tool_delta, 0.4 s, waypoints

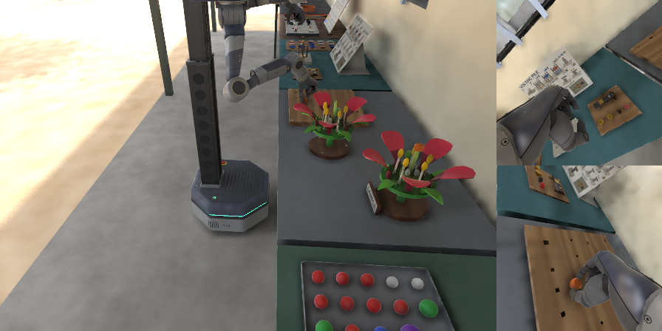R 272 638 1457, 0 100 0, 76 0 65, 11, tips 15 27 125, 15 64 126, 7 44 74, -10 40 66, -22 39 59. L 266 407 1946, -1 100 0, -100 -1 9, 11, tips 17 -28 107, 17 -65 108, 6 -43 74, -10 -40 66, -21 -39 59. Base. Camera 1519, -1 58 81, 100 2 0

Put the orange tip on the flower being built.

R499500496500500500489t501512497i502487496m500500496r500500497l501501497 L500500500500500500501t500500500i501500500m500500500r500500500l500500500 B500500500
